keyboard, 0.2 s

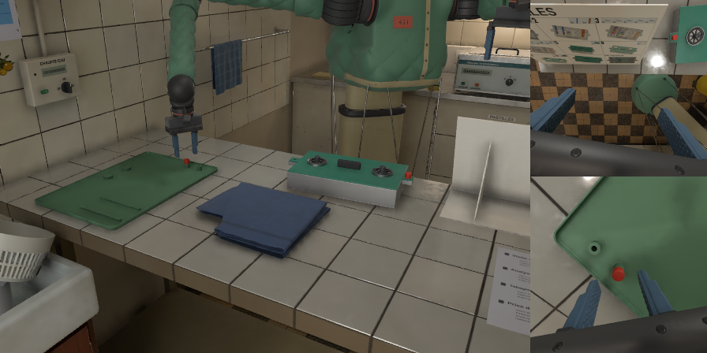R -263 529 1430, 0 100 0, -87 0 -50, 50. L 627 192 1199, 0 100 0, -74 0 67, 110. Base. Camera 589, 0 40 92, 100 0 0

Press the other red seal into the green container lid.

R> d1 f2
